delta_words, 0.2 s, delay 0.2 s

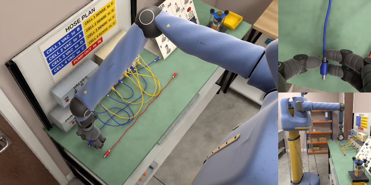R -232 1293 566, 0 100 1, 90 1 -43, 7, tips 0 -17 158, 15 9 160, -15 16 159. Base. Camera 1319, 0 83 56, 100 0 0

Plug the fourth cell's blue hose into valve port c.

R right 95 up 35 near 35 tipnear 1 cw 14 tipright 2 close 7t500505497i500495497m500496498 B500500500
